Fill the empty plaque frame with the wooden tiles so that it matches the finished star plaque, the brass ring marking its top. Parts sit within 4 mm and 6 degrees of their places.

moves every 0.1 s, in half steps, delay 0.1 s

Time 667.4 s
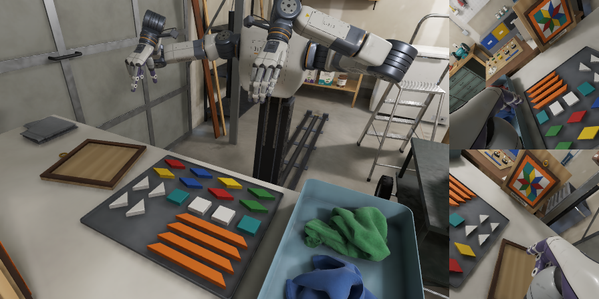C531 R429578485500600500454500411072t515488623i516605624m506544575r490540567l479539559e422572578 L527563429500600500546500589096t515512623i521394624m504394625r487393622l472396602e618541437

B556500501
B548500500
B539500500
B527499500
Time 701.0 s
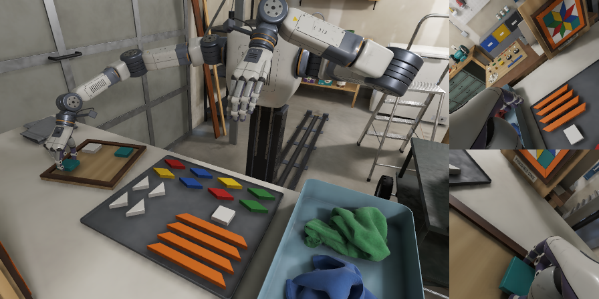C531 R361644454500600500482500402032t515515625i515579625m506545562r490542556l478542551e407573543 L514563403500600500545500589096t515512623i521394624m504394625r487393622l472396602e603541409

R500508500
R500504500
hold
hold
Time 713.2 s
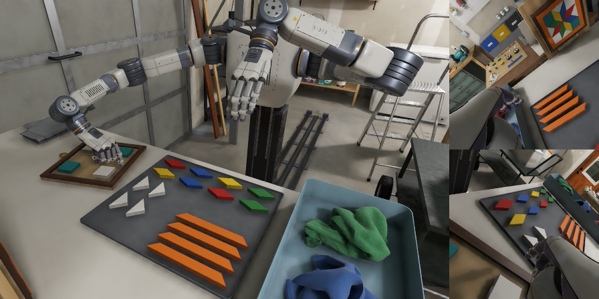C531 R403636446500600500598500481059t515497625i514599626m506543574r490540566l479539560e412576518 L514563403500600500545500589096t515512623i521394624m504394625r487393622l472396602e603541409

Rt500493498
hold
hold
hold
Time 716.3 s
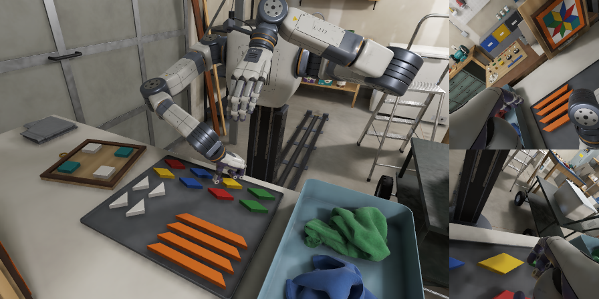C531 R512640427499600500586500551030t516516607i516577607m506543574r490540566l479539559e446584476 L514563403500600500545500589096t515512623i521394624m504394625r487393622l472396602e603541409

R595514485498482499500
R581518487500484500500
R557522491500490500500
R535520494498494499500
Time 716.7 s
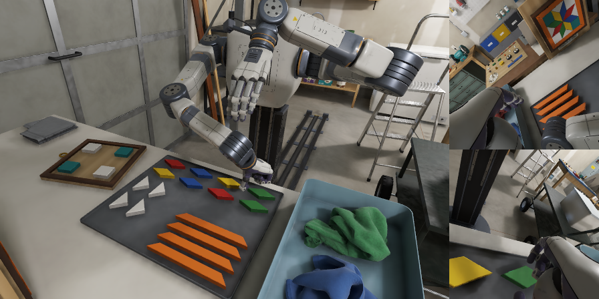C531 R532643424500600501579500562030t516516607i516577607m506543574r490540566l479539559e465586467 L514563403500600500545500589096t515512623i521394624m504394625r487393622l472396602e603541409

R514512498
hold
R500502500
hold
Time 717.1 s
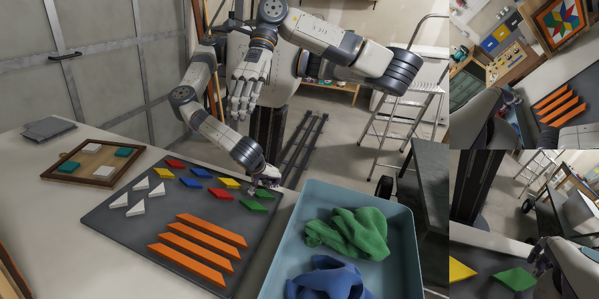C531 R537645423500600500577500564030t516516607i516577607m506543574r490540566l479539559e470587466 L514563403500600500545500589096t515512623i521394624m504394625r487393622l472396602e603541409

hold
R500510500
R500520500
R500522500
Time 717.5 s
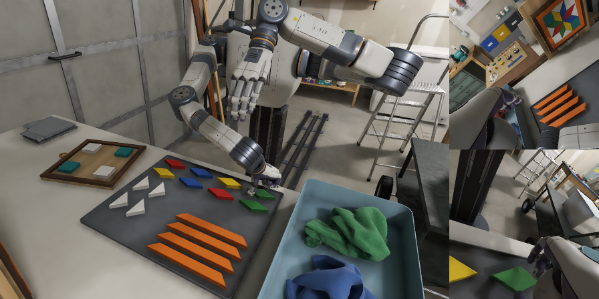C531 R537646423500600500577500564030t516516607i516577607m506543574r490540566l479539559e470587466 L514563403500600500545500589096t515512623i521394624m504394625r487393622l472396602e603541409

R498516499
R498510499
R500504500
hold
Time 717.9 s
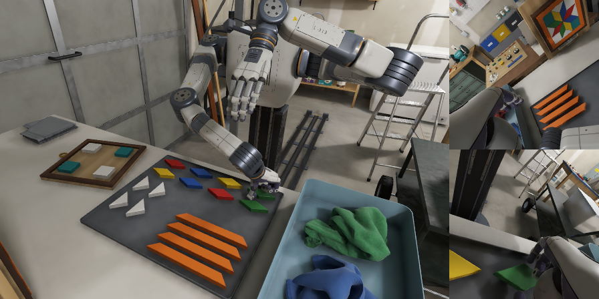C531 R537650423500600500577500564030t516516607i516577607m506543574r490540566l479539559e471589467 L514563403500600500545500589096t515512623i521394624m504394625r487393622l472396602e603541409

hold
Rt501512499i501488500
hold
Ri501489500
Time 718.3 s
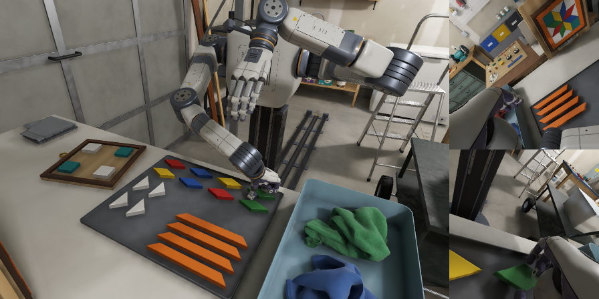C531 R537650423500600500577500564021t517521607i517572608m506543574r490540566l479539559e471589467 L514563403500600500545500589096t515512623i521394624m504394625r487393622l472396602e603541409

Rt500502500i500498499
Rt500502498i501494497m500500498r500500498l500501499
Rt500507497i502490495m500500497r500500497l501500497
R500496500t500509496i502489495m500500497l501501497
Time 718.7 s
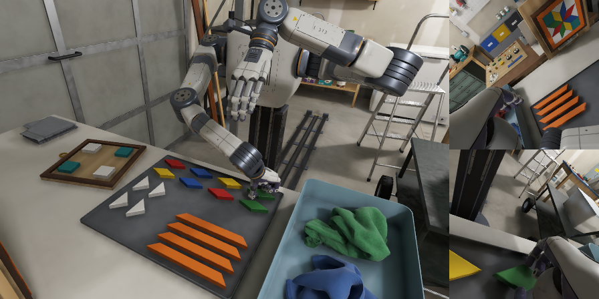C531 R537650423500600500577500564020t517521607i517570608m506543573r490540565l478539559e471589467 L514563403500600500545500589096t515512623i521394624m504394625r487393622l472396602e603541409

R500488500t500510497i502487496m500500497r500500497
R492474501500502500500t500512496m500500497r500500497l501501498e482480496
R479458504500506500500m500500497l500500498e464476500
R453454509500514500500i502487495m500500497r500500497l500500498
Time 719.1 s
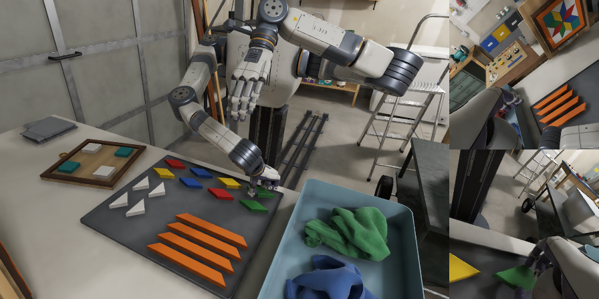C531 R536646423500600500578500563020t517521607i517570609m506543569r490540561l479540556e470587466 L514563403500600500545500589096t515512623i521394624m504394625r487393622l472396602e603541409

R421464517500522500500
R393478521500532500500m500500497r500501497l500501498
R375488524501536498500e379496568
R364494526503540500500m500500497r500501498l500501498e382492580
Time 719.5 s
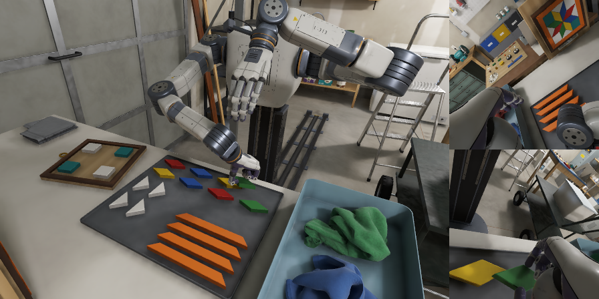C531 R518639427500600499588501547020t517521607i517570609m506543566r490541559l478540553e451585473 L514563403500600500546500589096t515512623i521394624m504394625r487393622l472396602e603541409

R360498528502540501500e392492591
R361500529500540500500e404494598
R361500529500540500500m500501499r500501499l500501499e417490597
R361500526500542500500e428488599
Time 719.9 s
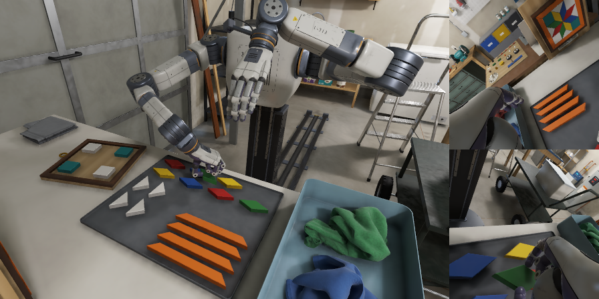C531 R488639433500600499598500519020t517521607i517570609m506543564r490541557l478541552e428584492 L514563403500600500545500589096t515512623i521394624m504394625r487393622l472396602e604541409

R362500527501542498500e441488596
R361502529503540500500r500501499e450486593
R362500527502540501500e461484586
R361500526500540500500e468482584
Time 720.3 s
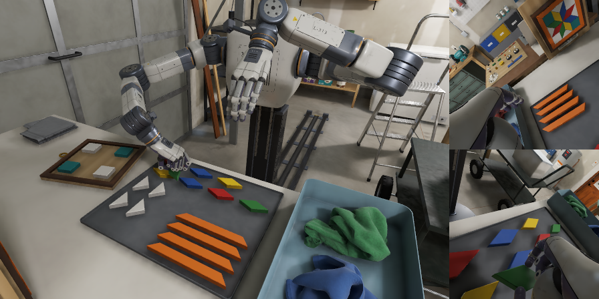C531 R459639439500600500599500489021t517521607i517570609m506544563r490542556l478542551e415581513 L514563403500600500545500589096t515512623i521394624m504394625r487393622l472396602e603541409

R364500526500540500500
R362500527500540500500
R362500527502540501500
R362502527500540503500e490484545
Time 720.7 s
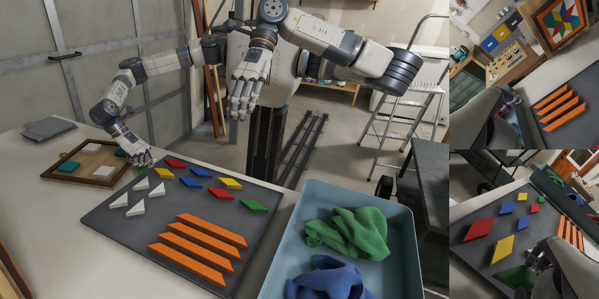C531 R429639445501600500592499460021t517521607i517570609m506544563r490543556l478542551e409578529 L514563403500600500545500589096t515512623i521394624m504394625r487393622l472396602e603541409

R361500526499542502500e492484537
R360500528499542502500e495490529
R362504527500540500500e497496513
R372508525500538500500e500498500
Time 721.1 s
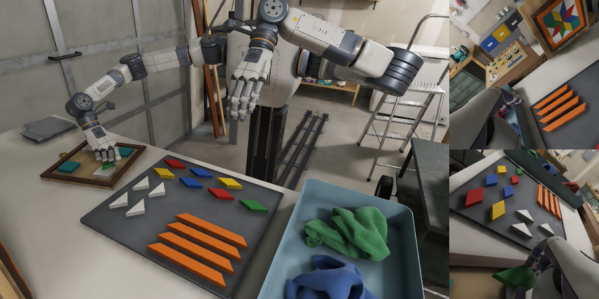C531 R400639451500600500575500434021t517521607i517570609m506544563r490543556l478542551e408575537 L514563403500600500545500589096t515512623i521394624m504394625r487393622l472396602e603541409

R382510522500534503500
R410512518500526503500
R443514511502516501500
R471510505502510501500
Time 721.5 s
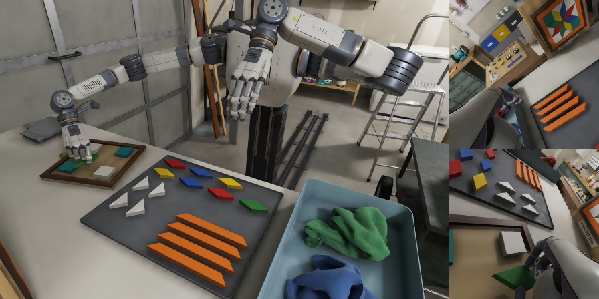C531 R377641456500600500559500419021t517521607i517570609m506544563r490543556l478542551e408576536 L514563403500600500545500589096t515512623i521394624m504394625r487393622l472396602e603541409

R487506500
R496502499
hold
R500500500
hold
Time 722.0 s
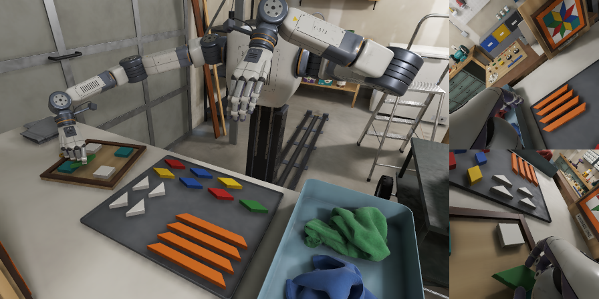C531 R374642456500600501556501417021t517521607i517570609m506544563r490543556l478542551e409576534 L514563403500600500545500589096t515512623i521394624m504394625r487393622l472396602e603541409

hold
R503502502500500497500
R506506505501502496500
R505512504502502497500
R502516501
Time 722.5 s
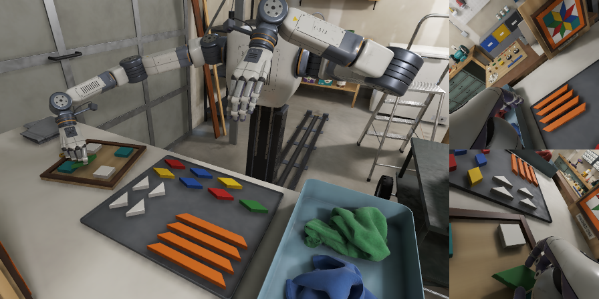C531 R375643457502600501556500417021t517521607i517570609m506544563r490543556l478542551e409577534 L514563403500600500545500589096t515512623i521394624m504394625r487393622l472396602e603541409

R500520500
R500518500
R500512500
R500508500
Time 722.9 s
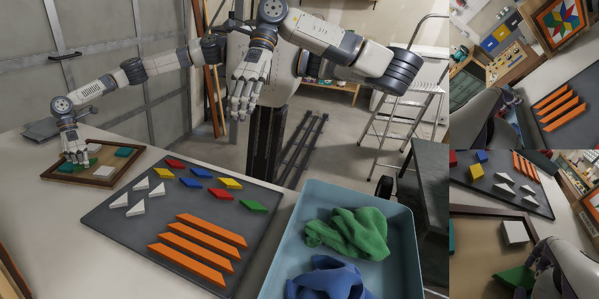C531 R375647457502600502556500417021t517521607i517570609m506544563r490543556l478542551e409579533 L514563403500600500545500589096t515512623i521394624m504394625r487393622l472396602e603541409

hold
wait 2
Rt500506498i501493497
Rt500501500i500499500
Rt500498500i500502500
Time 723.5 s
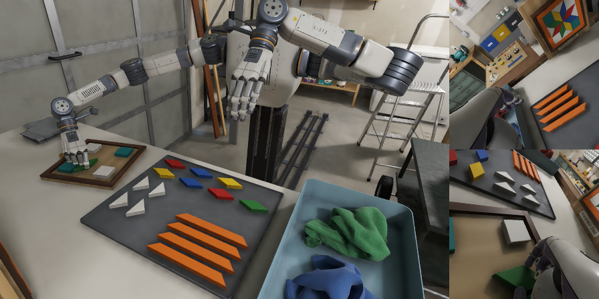C531 R375648457502600502556500417021t517521607i517570609m506544563r490543556l478542551e409579533 L514563403500600500545500589096t515512623i521394624m504394625r487393622l472396602e603541409

Rt498495500i499505500
Rt499492501i499510499m500499503r500499502l500499501
Rt499496500i499507499m500500506r500497503l501498505
Rm500499507r500498506l500499503
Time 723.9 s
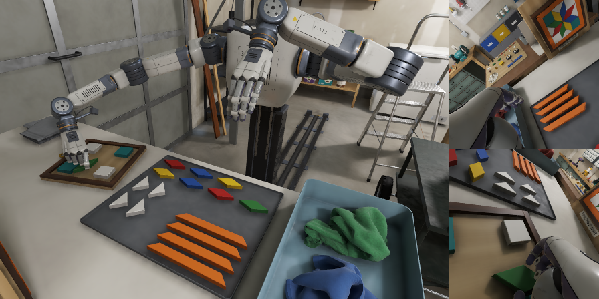C531 R375648457502600502556500417030t516515608i516577608m506544565r490542557l478541551e409579533 L514563403500600500545500589096t515512623i521394624m504394625r487393622l472396602e603541409

Rt500501499m500500506r500499504l501499506
R500496500m500500505r500500503l501499504
R500488500m500500504r500500502
R506478499r500500502l500500502
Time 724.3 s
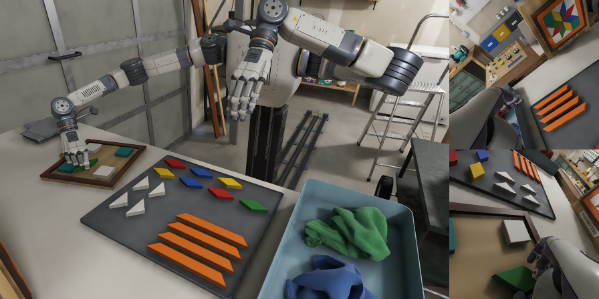C531 R375647457502600502556500417031t516515607i516578608m506543572r490540562l479539558e409579533 L514563403500600500545500589096t515512623i521394624m504394625r487393622l472396602e603541409

R515472497500502500500r500500502l500500502
R536472490500506500500r500500502
R561480484500510500500r500500502e491480541
R583488478498514499500
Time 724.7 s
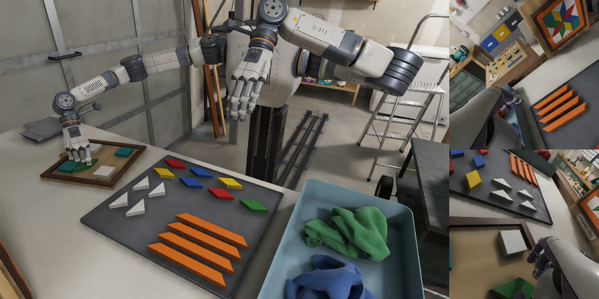C531 R381642455502600502553500415030t516515607i516578608m506543574r490540565l479539560e408577537 L514563403500600500545500589096t515512623i521394624m504394625r487393622l472396602e603541409

R599492473498516499500
R608498472500516500500
R610498472500516500500
R609498471498516499500
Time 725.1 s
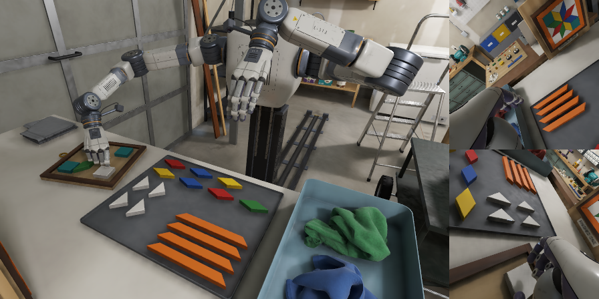C531 R402641450501600501543501410030t516515607i516578608m506543574r490540566l479539560e407574545 L514563403500600500545500589096t515512623i521394624m504394625r487393622l472396602e603541409

R612500470498516499500e498492496
R609500471500518500500
R609500471500518500500
R609500471498518499500
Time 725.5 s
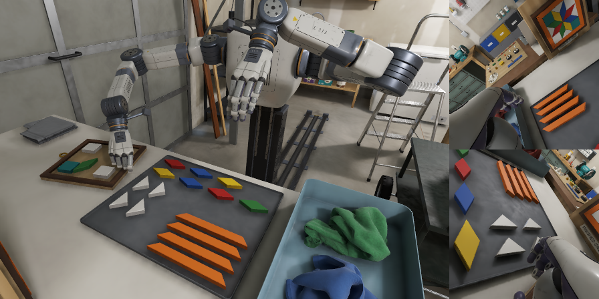C531 R425641443501600501532501405030t516515607i516578608m506543574r490540566l479539560e407572545 L514563403500600500545500589096t515512623i521394624m504394625r487393622l472396602e603541409

R610500472500516500500
R609500471500516500500
R607500469500518500500
R610500469500518500500
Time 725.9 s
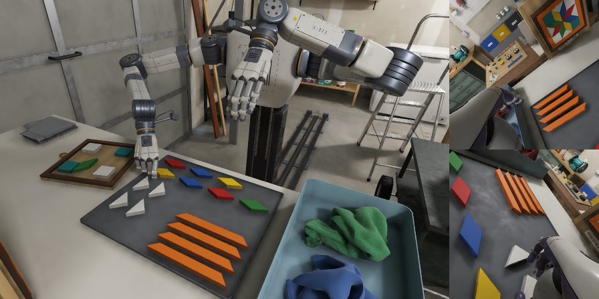C531 R448641437501600500521500402030t516515607i516578608m506543574r490540566l479539560e408576536 L514563403500600500545500589096t515512623i521394624m504394625r487393622l472396602e603541409

R609500471500518500500e525534426
R609500471500518500500
R608500472499518502500
R610502472500516500500
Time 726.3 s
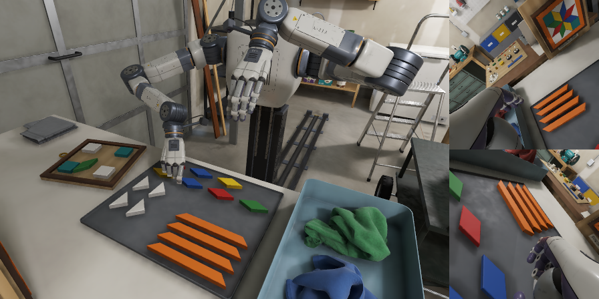C531 R471641430501600500507500400030t516515607i516578608m506543574r490540566l479539560e413584520 L514563403500600500545500589096t515512623i521394624m504394625r487393622l472396602e603541409

R609504471500516500500e560540410
R602510473502516501500e565536416
R592514476500514503500e566534428
R572518482499510502500e556528447
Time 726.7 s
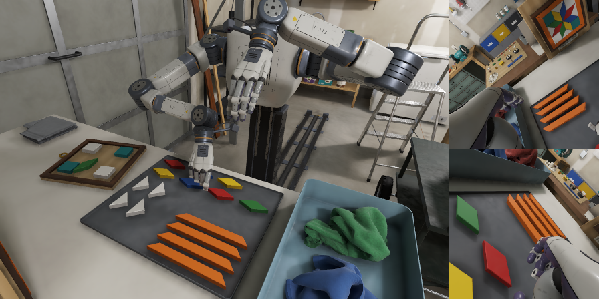C531 R493642424501600501495501400030t516515607i516578608m506543574r490540566l479539560e426593502 L514563403500600500545500589096t515512623i521394624m504394625r487393622l472396602e603541409

R548522487500508500500
R523516493500504500500
R508508499
hold
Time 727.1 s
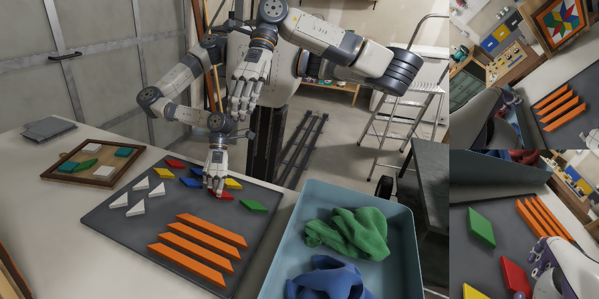C531 R502645422500600500491500400030t516515607i516578608m506543574r490540566l479539560e435598494 L514563403500600500545500589096t515512623i521394624m504394625r487393622l472396602e603541409

hold
R500500500
R500506500
R500516500
R500522500
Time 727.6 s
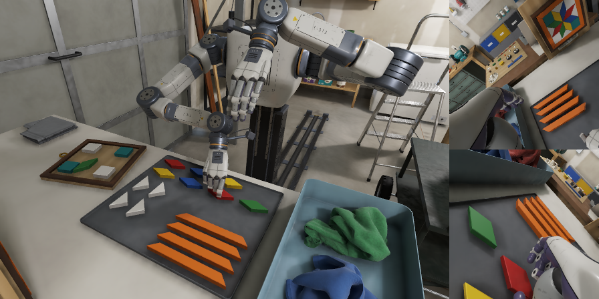C531 R502646422500600500491500400030t516515607i516578608m506543574r490540566l479539560e435598494 L514563403500600500545500589096t515512623i521394624m504394625r487393622l472396602e603541409

R500520500
R502514501
hold
hold
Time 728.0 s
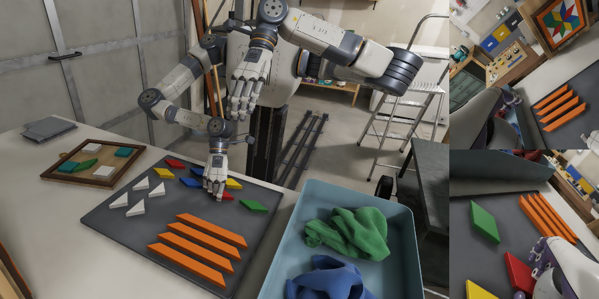C531 R502650422500600500491500400030t516515607i516578608m506543574r490540566l479539560e436600495 L514563403500600500545500589096t515512623i521394624m504394625r487393622l472396602e603541409

hold
Rt502511499i502488500
Rt502512499
Ri501488500
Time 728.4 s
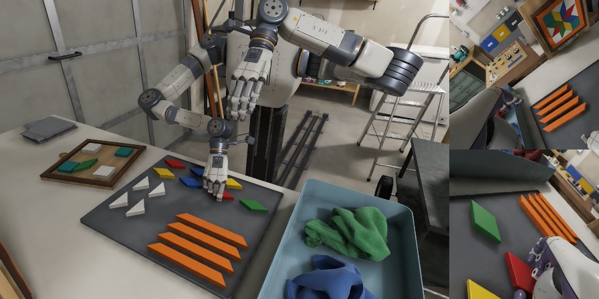C531 R502650422500600500491500400023t516520607i517572608m506543574r490540566l479539560e436600495 L514563403500600500545500589096t515512623i521394624m504394625r487393622l472396602e603541409

Rt500501500i500499499
R500502500500502500500t499500498i500496497m500500499r500500499l500500499
Rt499501498i501496497m500500497r500501498l500500497
R500496500t500503498i501494498
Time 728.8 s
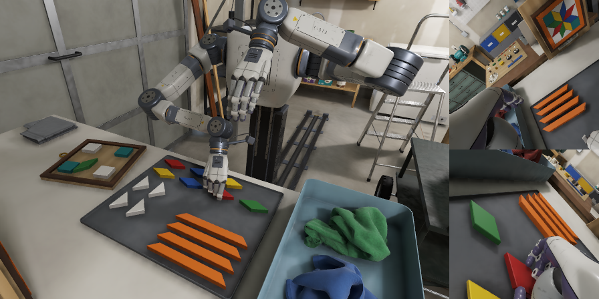C531 R502650422500600500490500400021t516521607i517570607m506543574r490540565l479539559e436600495 L514563403500600500545500589096t515512623i521394624m504394625r487393622l472396602e603541409

R500488500t500504499i501494499m500500497r500500497
R494472501t500505499m500500497r500500497l500501498
R483458502500502500500t500505498i501493498m500500497l501501498
R463454509500508500500t500506498i501492497m500500497r499501498l501501498e471472511
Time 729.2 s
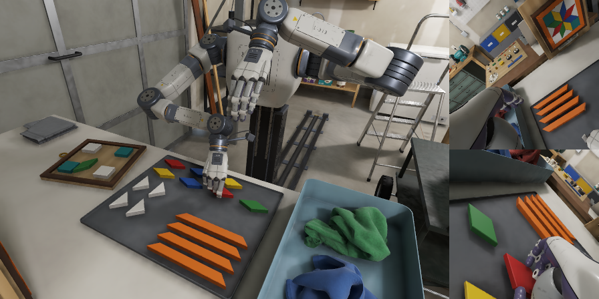C531 R502646422500600500490500401020t517521607i517570608m506543569r490541562l478540556e435599495 L514563403500600500545500589096t515512623i521394624m504394625r487393622l472396602e603541409

R437466517500514500500t500507498i501491497m500501498r499501498l500500498e459474529
R414478522500518500500t500508497i502490496m500501498l500500498e450478548
R398488527500522500500e447480562
R391492529500522500500t500510497i502489496m500500498r500501498l500501498
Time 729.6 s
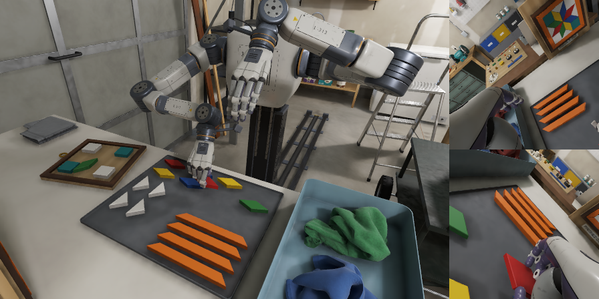C531 R487640426500600500479500402021t517521607i517570608m506544567r490541559l478540554e428594500 L514563403500600500546500589096t515512623i521394624m504394625r487393622l472396602e603541409

R390498531501522498500
R388500530503524500500t500511496i501488495m500500498r500501498
R391500529502524501500e462472569
R391500529500524500500
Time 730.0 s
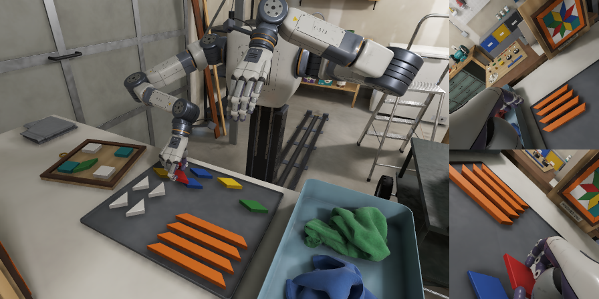C531 R464639433500600500463500407021t517521607i517570608m506544565r490542558l478541552e417590516 L514563403500600500545500589096t515512623i521394624m504394625r487393622l472396602e603541409

R390500528500524500500
R388500530499524502500i502487495m500501499r500501499l500500499
R391500529499522502500
R388500530502524501500
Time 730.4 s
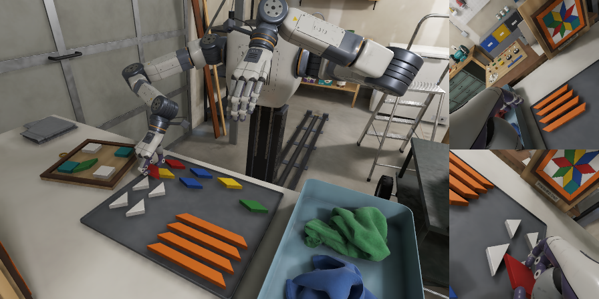C531 R440639439500600500447500415021t517521607i517570608m506545564r490543557l478541552e411585531 L514563403500600500545500589096t515512623i521394624m504394625r487393622l472396602e603541409

R390500528500524500500e486470550
R388500530500524500500
R388500530500524500500
R388500530500524500500
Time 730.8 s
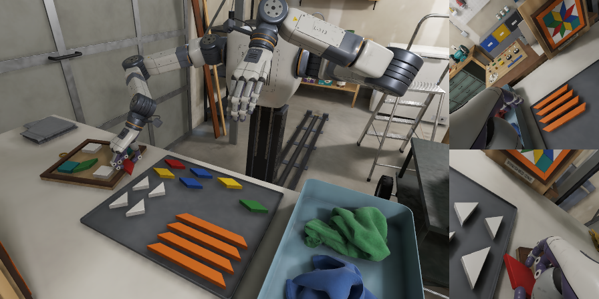C531 R416639445500600500433500426021t517521607i517570609m506545563r490543556l478541551e409579542 L514563403500600500545500589096t515512623i521394624m504394625r487393622l472396602e603541409

R391502529500522500500
R395506527499522502500
R408510524500520503500
R430512519502516501500
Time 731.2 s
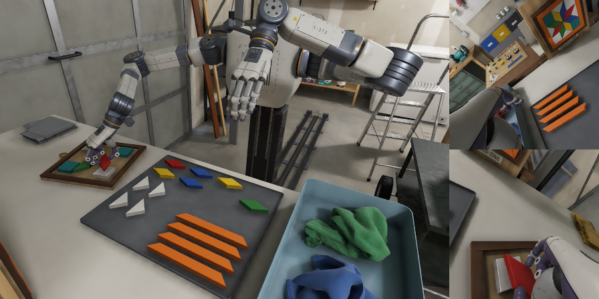C531 R394640452500600500422500438021t517521607i517570609m506545563r490543556l478541551e408576549 L514563403500600500545500589096t515512623i521394624m504394625r487393622l472396602e603541409

R455512513500510500500e499494502
R475510506
R489506504499502502500
hold
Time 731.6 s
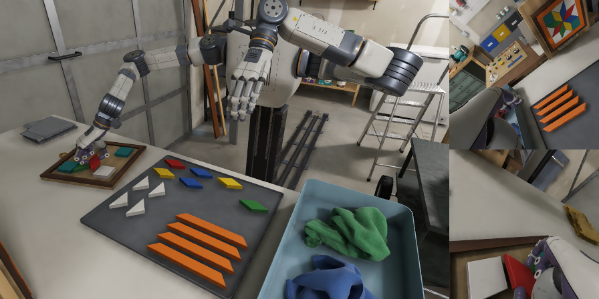C531 R385642454500600500418500443021t517521607i517570609m506545563r490543556l478541551e408575550 L514563403500600500545500589096t515512623i521394624m504394625r487393622l472396602e603541409

R500500500
hold
hold
R500502503497502498500
R501504506494504495500
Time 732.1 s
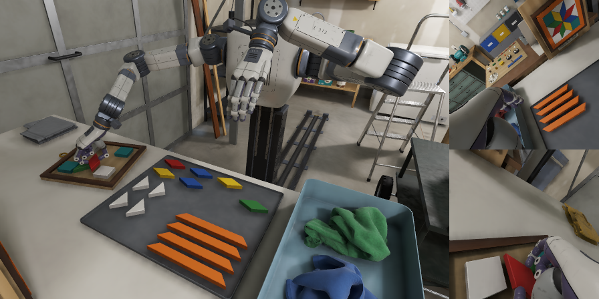C531 R385642454500600499418500443021t517521607i517570609m506545563r490543556l478541551e408575550 L514563403500600500545500589096t515512623i521394624m504394625r487393622l472396602e603541409

R501508506
R500512503
R500520500
R500524500
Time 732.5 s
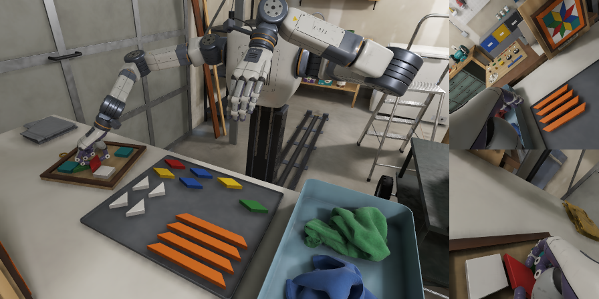C531 R385644455502600497417500444021t517521607i517570609m506545563r490543556l478541551e408575552 L514563403500600500545500589096t515512623i521394624m504394625r487393622l472396602e603541409

R500518500
R497508500
hold
hold
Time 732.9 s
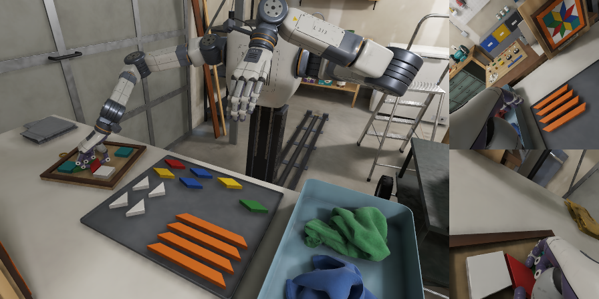C531 R384648455502600497417500444021t517521607i517570609m506545563r490543556l478541551e408577551 L514563403500600500545500589096t515512623i521394624m504394625r487393622l472396602e603541409

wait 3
Rt500506498i501493498
Rt501500500i500499500
Rt500498500i500502500
Rt499495500i499505500
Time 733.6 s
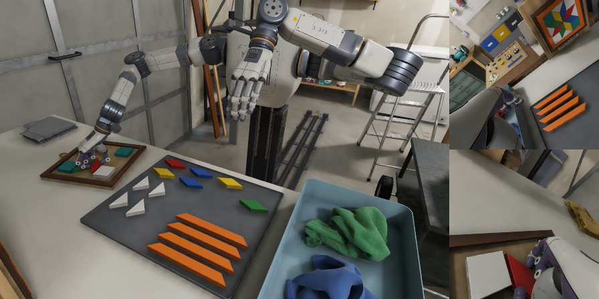C531 R384647455502600497417500444021t517521607i517570609m506545563r490543556l478541551e408577551 L514563403500600500545500589096t515512623i521394624m504394625r487393622l472396602e603541409

Rt498492501i499509499m500499503r500499502l500500501
Rt499496500m500498506r500497504l501499504
Ri500504499m500498508r500499503l501499503
Rt500501499m500499507r500497504l501498505
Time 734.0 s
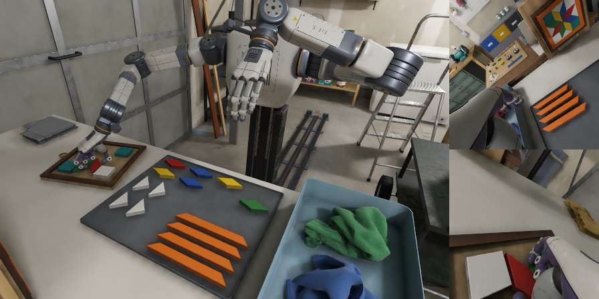C531 R384647455502600497417500444031t516515608i516578608m506544567r490541559l478541554e408577551 L514563403500600500545500589096t515512623i521394624m504394625r487393622l472396602e603541409

R500496500m500500505r500498504l500500503
R500488500l500500503
R504478501r500500502l500500502
R516474499r500500502
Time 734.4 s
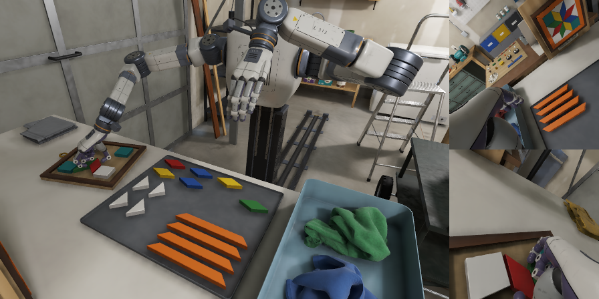C531 R384646455502600497417500444030t516516607i516578608m506543574r490539563l478540557e408576551 L514563403500600500545500589096t515512623i521394624m504394625r487393622l472396602e603541409

R535476497501498498500
R556480496r500501501l501500501
R576488493502496501500r500501501
R592494493502496501500
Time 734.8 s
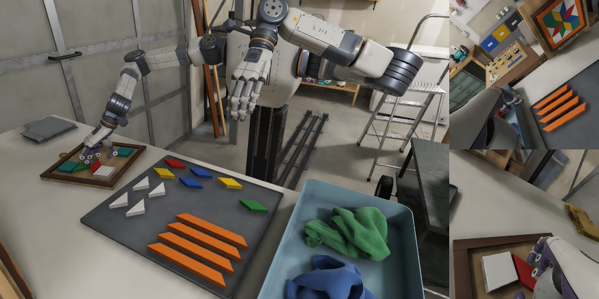C531 R393641455502600497417500444030t516516607i516578608m506543574r490540565l479539559e408575552 L514563403500600500545500589096t515512623i521394624m504394625r487393622l472396602e603541409

R600498492502494501500e500510480
R603500491
R603500491503496500500
R605500493503494500500
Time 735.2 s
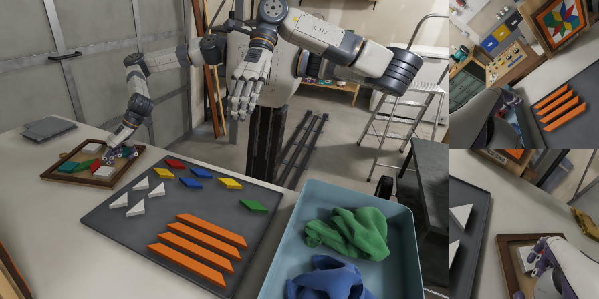C531 R415640453501600498419500441030t516516607i516578608m506543574r490540566l479540559e408578548 L514563403500600500545500589096t515512623i521394624m504394625r487393622l472396602e603541409

R600502492502494501500
R602506493502496501500
R597510492503496500500e515532445
R586514493503496500500e517528445
